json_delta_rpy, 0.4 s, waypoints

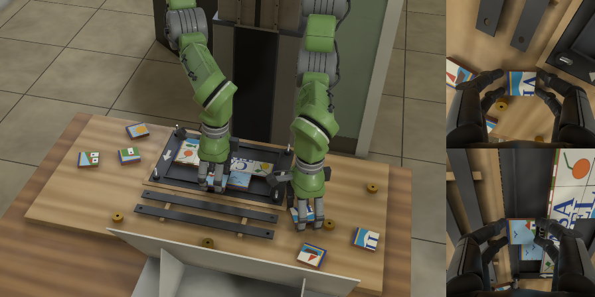R 487 43 42, 0 0 -100, -100 -5 0, 45, tips 18 -29 146, 18 31 146, -18 31 146, -18 -30 146. L 528 261 32, 0 0 -100, -90 -44 0, 56, tips 18 36 147, 18 -36 146, -18 -36 146, -18 36 146. Base. Camera 1417 334 1004, -72 -21 -66, -29 96 1

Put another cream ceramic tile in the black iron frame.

{"right": {"position": {"x": -0.2, "y": 0.0, "z": -1.5}, "rotation": {"roll": 0.0, "pitch": 0.1, "yaw": 0.5}, "grip": 0.39, "thumb": {"thumb_x": 0.0, "thumb_y": -2.8, "thumb_z": 0.0}, "index": {"index_x": 0.0, "index_y": 3.1, "index_z": 0.0}, "middle": {"middle_x": 0.0, "middle_y": 3.0, "middle_z": 0.1}, "ring": {"ring_x": 0.0, "ring_y": -2.9, "ring_z": 0.0}}, "left": {"position": {"x": -0.6, "y": -0.2, "z": -1.9}, "rotation": {"roll": -0.1, "pitch": 0.2, "yaw": 0.0}, "grip": 0.27, "thumb": {"thumb_x": 0.0, "thumb_y": -5.9, "thumb_z": 0.0}, "index": {"index_x": 0.0, "index_y": 6.8, "index_z": 0.0}, "middle": {"middle_x": 0.0, "middle_y": 6.4, "middle_z": 0.0}, "ring": {"ring_x": 0.0, "ring_y": -6.2, "ring_z": -0.1}}, "base": {"forward": 0.1, "left": 0.0, "turn_left": 0.0}}
